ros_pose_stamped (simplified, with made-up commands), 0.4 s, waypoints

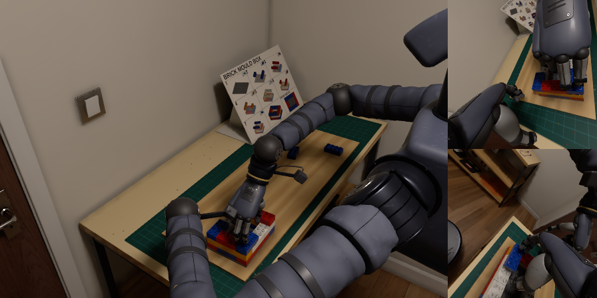R 405 148 106, 11 -10 -99, -14 98 -12, 58, tips 15 10 124, 24 84 126, 7 83 125, -10 40 66, -21 39 59. L 480 279 106, 0 0 -100, -77 64 0, 76, tips 15 -1 124, 24 -92 126, 6 -92 125, -10 -40 66, -22 -39 60. Camera -77 727 852, 58 -60 -55, -73 -68 -4
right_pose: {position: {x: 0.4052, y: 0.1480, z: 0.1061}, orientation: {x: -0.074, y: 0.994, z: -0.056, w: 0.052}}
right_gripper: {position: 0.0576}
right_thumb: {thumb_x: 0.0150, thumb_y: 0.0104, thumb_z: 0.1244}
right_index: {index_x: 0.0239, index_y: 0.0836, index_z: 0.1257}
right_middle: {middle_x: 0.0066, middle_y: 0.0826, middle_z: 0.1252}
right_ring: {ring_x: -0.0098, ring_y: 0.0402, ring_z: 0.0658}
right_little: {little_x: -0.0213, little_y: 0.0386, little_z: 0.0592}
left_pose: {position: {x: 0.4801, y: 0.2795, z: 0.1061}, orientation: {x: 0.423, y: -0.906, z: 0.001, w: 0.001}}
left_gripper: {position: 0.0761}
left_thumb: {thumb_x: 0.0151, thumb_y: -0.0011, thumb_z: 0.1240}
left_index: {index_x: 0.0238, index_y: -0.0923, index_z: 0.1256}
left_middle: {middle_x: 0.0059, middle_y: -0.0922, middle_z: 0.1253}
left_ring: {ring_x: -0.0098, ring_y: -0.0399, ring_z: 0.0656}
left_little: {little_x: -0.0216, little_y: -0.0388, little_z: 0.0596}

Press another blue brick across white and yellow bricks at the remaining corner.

right_pose: {position: {x: 0.4070, y: 0.1361, z: 0.1006}, orientation: {x: -0.073, y: 0.991, z: -0.110, w: 0.007}}
right_gripper: {position: 0.0434}
right_thumb: {thumb_x: 0.0150, thumb_y: 0.0190, thumb_z: 0.1238}
right_index: {index_x: 0.0239, index_y: 0.0754, index_z: 0.1252}
right_middle: {middle_x: 0.0066, middle_y: 0.0752, middle_z: 0.1247}
right_ring: {ring_x: -0.0098, ring_y: 0.0402, ring_z: 0.0660}
right_little: {little_x: -0.0210, little_y: 0.0386, little_z: 0.0592}
left_pose: {position: {x: 0.4801, y: 0.2799, z: 0.1059}, orientation: {x: 0.423, y: -0.906, z: 0.001, w: 0.001}}
left_gripper: {position: 0.0758}
left_thumb: {thumb_x: 0.0152, thumb_y: -0.0010, thumb_z: 0.1240}
left_index: {index_x: 0.0237, index_y: -0.0923, index_z: 0.1254}
left_ring: {ring_x: -0.0098, ring_y: -0.0399, ring_z: 0.0658}
left_little: {little_x: -0.0215, little_y: -0.0387, little_z: 0.0597}
